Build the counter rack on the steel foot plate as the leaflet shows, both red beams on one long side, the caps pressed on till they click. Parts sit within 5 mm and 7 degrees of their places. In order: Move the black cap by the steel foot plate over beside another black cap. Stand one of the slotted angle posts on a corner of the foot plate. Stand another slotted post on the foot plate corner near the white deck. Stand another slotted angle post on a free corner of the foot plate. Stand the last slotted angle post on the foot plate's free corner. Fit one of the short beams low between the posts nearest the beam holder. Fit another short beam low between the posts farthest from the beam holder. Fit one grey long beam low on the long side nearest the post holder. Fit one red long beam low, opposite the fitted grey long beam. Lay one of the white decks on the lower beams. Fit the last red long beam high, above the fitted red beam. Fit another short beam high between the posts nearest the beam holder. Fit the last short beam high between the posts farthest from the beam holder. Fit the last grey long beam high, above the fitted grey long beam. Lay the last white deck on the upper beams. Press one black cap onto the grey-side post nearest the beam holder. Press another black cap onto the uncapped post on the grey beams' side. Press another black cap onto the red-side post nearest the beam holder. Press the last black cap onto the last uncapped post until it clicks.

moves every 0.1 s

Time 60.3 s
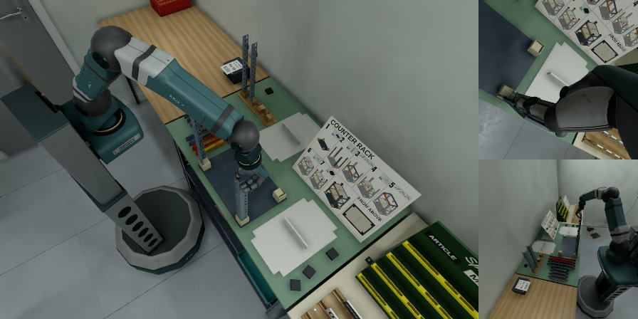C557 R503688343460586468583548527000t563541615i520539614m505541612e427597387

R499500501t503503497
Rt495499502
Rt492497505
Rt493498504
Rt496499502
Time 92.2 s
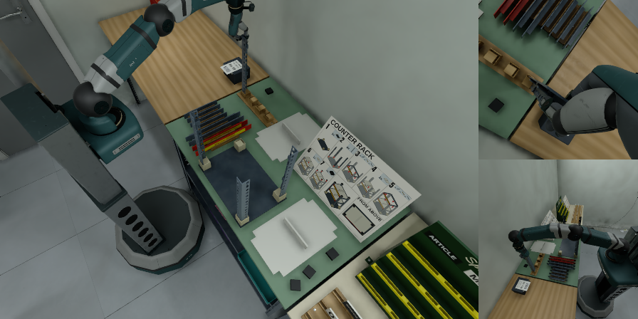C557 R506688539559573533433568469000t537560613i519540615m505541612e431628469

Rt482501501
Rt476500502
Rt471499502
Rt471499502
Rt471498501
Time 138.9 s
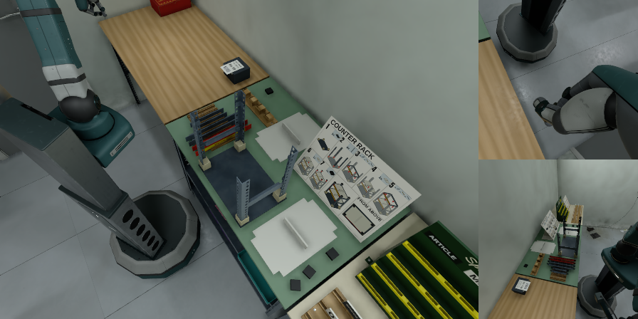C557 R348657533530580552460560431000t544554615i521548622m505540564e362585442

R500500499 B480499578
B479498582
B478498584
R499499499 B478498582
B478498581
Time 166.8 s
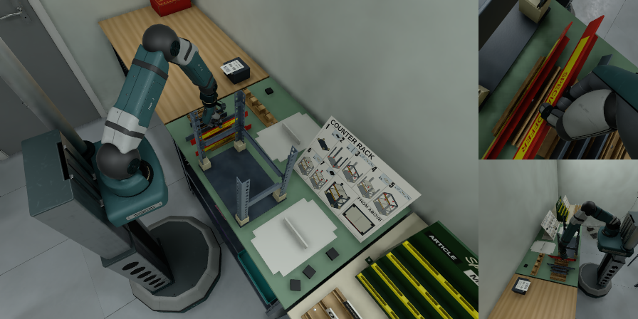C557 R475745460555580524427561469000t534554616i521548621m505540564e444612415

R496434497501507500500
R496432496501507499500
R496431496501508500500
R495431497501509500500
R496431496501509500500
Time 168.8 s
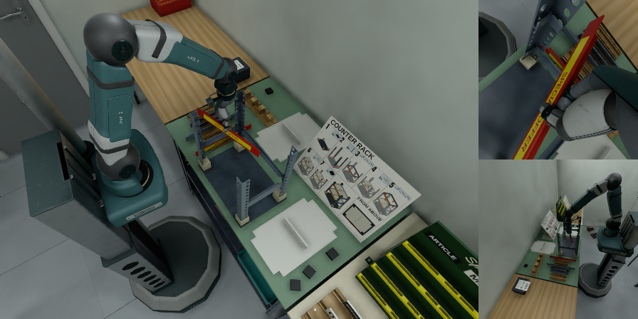C557 R491699408536580452454560565000t534554616i521549621m505540564e436583373

R507548458500517501500
R502540460500512500500
R498531465500508500500
R497521475500504501500
R498512485500502501500
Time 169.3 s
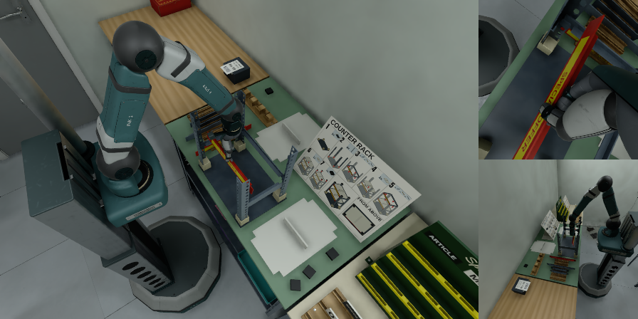C557 R492718389524580445468560573000t534554616i521549621m505540564e448587373

R499505493
R499501498500500500500
hold
hold
R498500499
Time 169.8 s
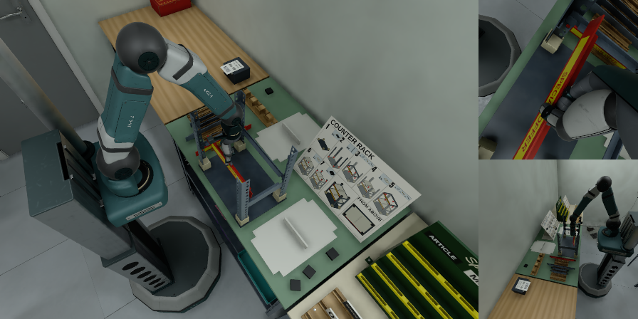C557 R492720387524580445468560573000t534554616i521549621m505540564e449587373

R494502496t490501500i501501500
R488505493500501500500
R484506491
R484505491
R485504491i501502501
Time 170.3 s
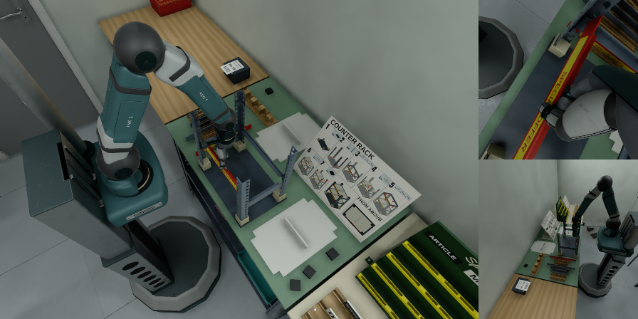C557 R486722383523580445469560574000t535554616i521549621m505540564e447586372

R488504493
R492505495
R496506497
R497508498
R496509498
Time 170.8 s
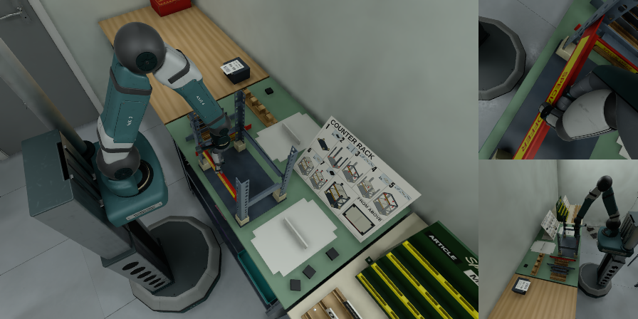C557 R482726381523580445469560574000t535554616i521548621m505540564e448587372

R495508497
R495507497
R496508497
R498507499
R499505500500501501500
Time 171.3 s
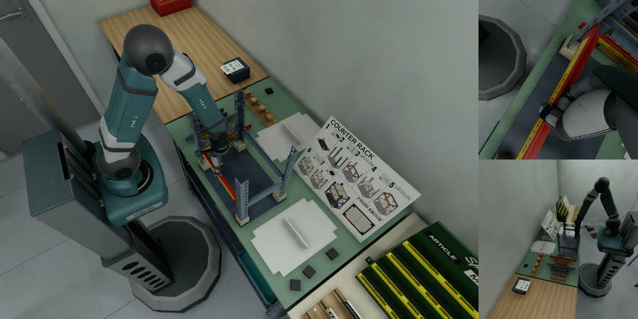C557 R482730380524580445469560574000t536554616i521548621m505540564e451589374

R500502500t493501501i501502501
R501500501t493501500
hold
Ri500501500
hold
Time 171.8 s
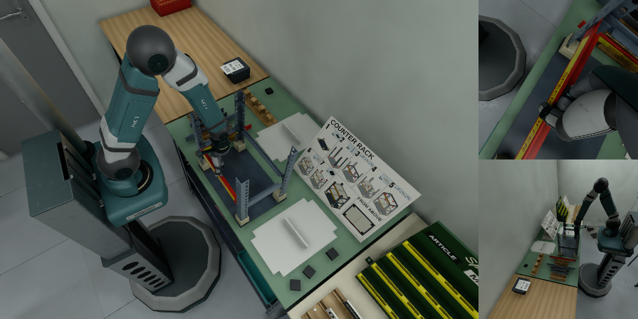C557 R482731381523580444469560574000t536553616i521548620m505540564e452590374

hold
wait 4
Rt510493502i499498501
Rt510490503i499495499
Rt510487504i499493499
R500501500500500500500t510497499i500495499
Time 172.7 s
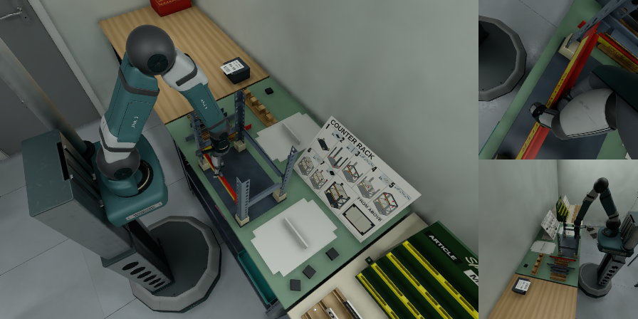C557 R482730381523580444469560574000t545545618i520544620m505540564e452589374

Rt509504496i501500501
Rt505507495i501505502
Ri501507501
Rt499503498i501507501
Ri500507501
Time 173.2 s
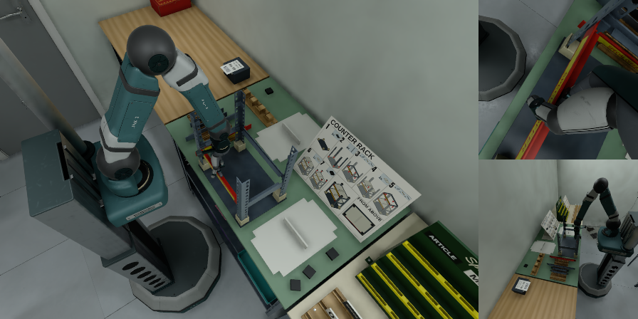C557 R482731381523580444469560574000t553550614i521547621m505540564e453590374

Ri500507501
Ri499507502
Ri499505503
Ri499499501
Ri500495500
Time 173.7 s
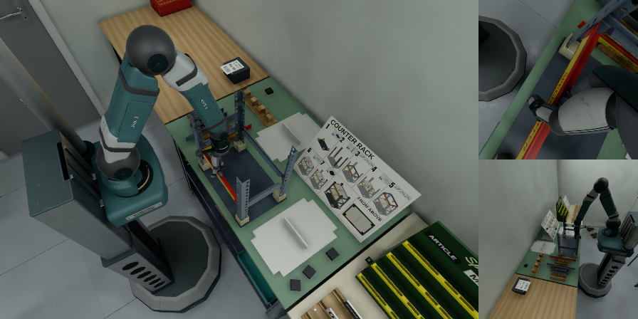C557 R482730381523580444469560574000t552550613i520549621m505540564e452590374

Ri501494499
Ri501494499
R500499499i501497499
R500492500i501500500
R501485501i500504500
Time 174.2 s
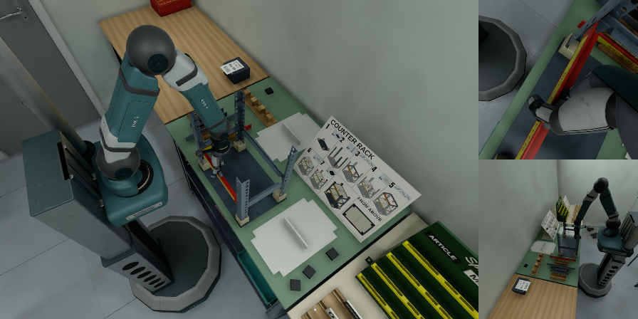C557 R482730381523580444469560574000t552550613i521543620m505540564e452589374

R503480502500502500500i499508501
R506479504500504500500t496502501i499504501
R513484510500512500500t494503502
R521490517500521500500t494503502i500498500
R530495523500530500500t496502501
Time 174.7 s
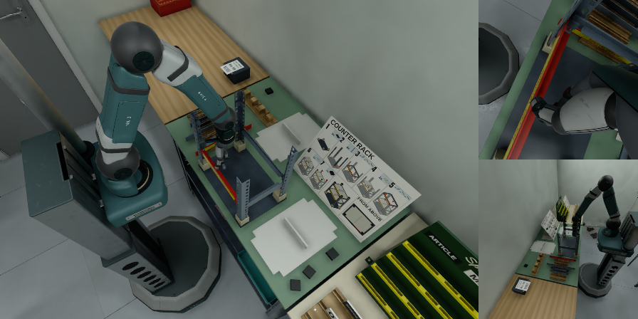C557 R487721385513580441483560578000t547553615i521548622m505540564e447587372

R536497528500536500500t497502500
R539498529500539499500
R540500530501540499500
R539501529501540499500
R539502529501540499500
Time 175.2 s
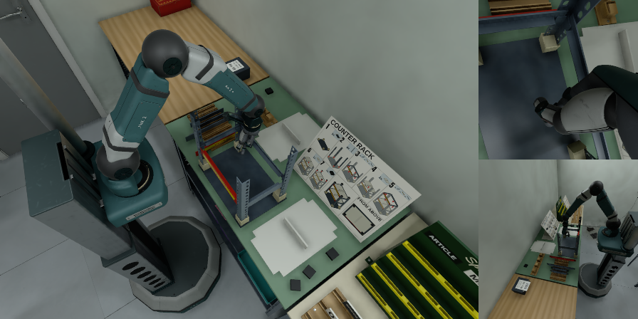C557 R505720401473580447537560571000t544555615i521547621m505540564e459595378

R538502529501540499500
R538503529501541499500
R537506530501540499500
R536509533502539498500
R533516537502539498500
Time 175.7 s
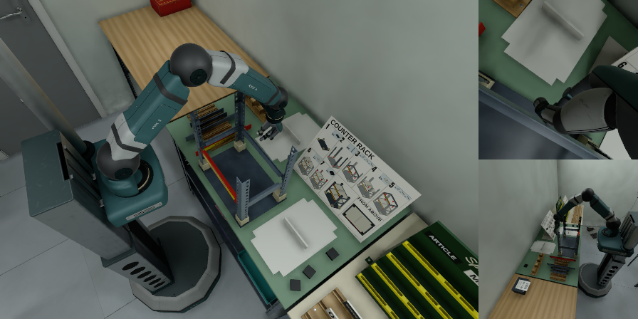C557 R523723418445581479575559529000t544554615i521547621m505540564e471608385

R531522540502540499500
R530525540502540499500
R529524539502540499500
R528523539503540499500
R528522538503540499500
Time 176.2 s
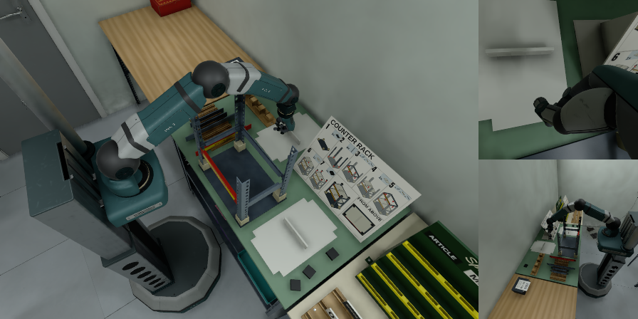C557 R539734441446581523577558473000t544554615i521547621m505540564e480627394

R528520537503541499500
R528518536504540498500
R526515532504536498500
R522512528504531498500
R516508520503522498500
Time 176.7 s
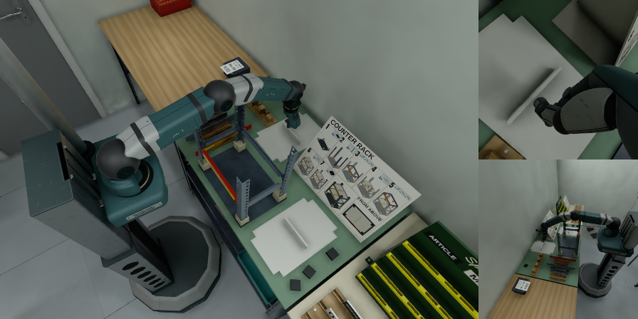C557 R553743460474579555546560435000t544555615i521547621m505540564e483650402

R510504512503514499500
R505502506501507499500
hold
R500500500
hold
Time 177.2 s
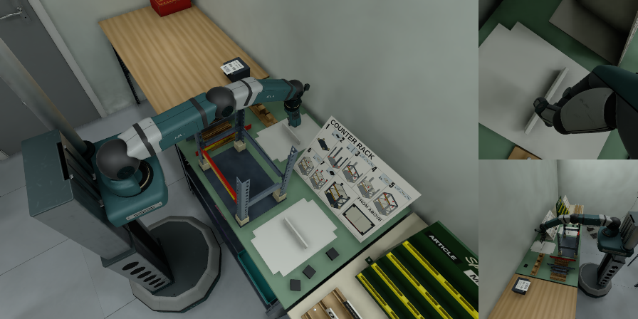C557 R556744464482578560537561430000t544555615i521547621m505540564e483656403

R500499500500500500500
hold
hold
R500500500
R500505500e500505499
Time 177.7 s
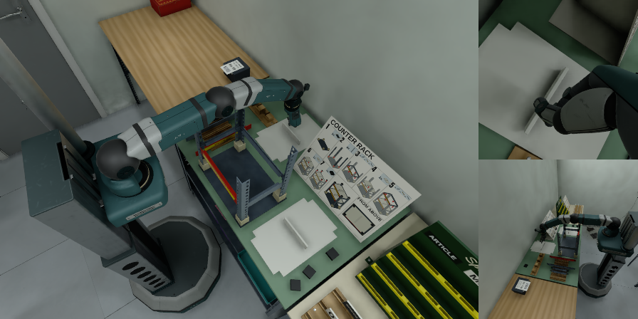C557 R556744464482578560537561430000t544555615i521547621m505540564e483656403

R500513500e500513499
R500520500e499519499
R500521500e500521500
R500517500e500517500
R500509500e500510500
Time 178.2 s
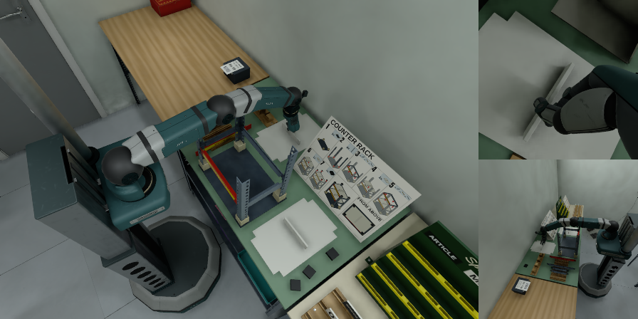C557 R556753464482578560537561430000t544555615i521547621m505540564e483665403

hold
hold
hold
R500501499
Rt496501501i500496497
